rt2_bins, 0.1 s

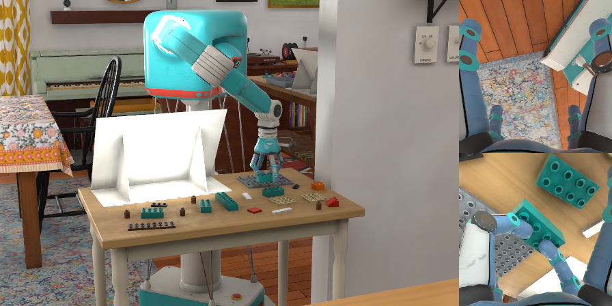R 363 -241 793, 0 -1 -100, -78 -62 1, 15, tips 0 -14 111, 85 0 116, 0 15 112, -89 0 115. L -131 349 477, 7 -3 -100, 97 -22 8, 126, tips 0 73 123, 73 0 123, 0 -73 123, -73 0 123. Base. Camera 1049 -2121 1339, -39 89 -23, 92 40 0

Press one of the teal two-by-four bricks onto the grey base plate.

0 129 144 126 128 128 131 254 128 128 128 128 128 128 128 128 128 128 128 128 128 128 128 128 128 128 0 128 128 128 128 128 128 128 128 128 128 128 128 128 128 128
